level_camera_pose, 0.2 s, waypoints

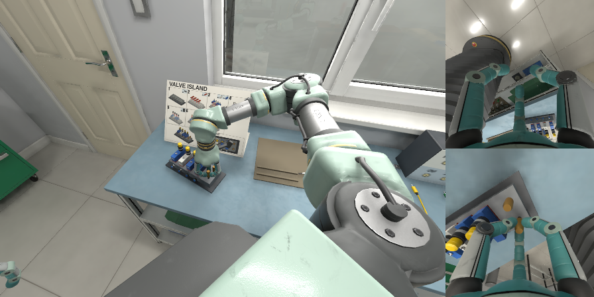R -54 554 406, -1 100 -2, -2 -2 -100, 10, tips 0 -13 147, 11 6 146, -12 6 146. L -453 441 32, 0 100 -1, -93 0 37, 41, tips 0 28 146, 25 -14 147, -25 -15 147. Base. Head -38 46. Camera 1400, 0 72 70, 100 0 0
R486639351499600498498498400010t500500500i500500500m500500500 L387610258500600499407500537041t500500500i500500500m500500500 B500500500 E500500

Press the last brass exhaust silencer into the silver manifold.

R487639351499600498498498400000t499514493i489492493m514488490 L387610258500600499407500537042m499500500
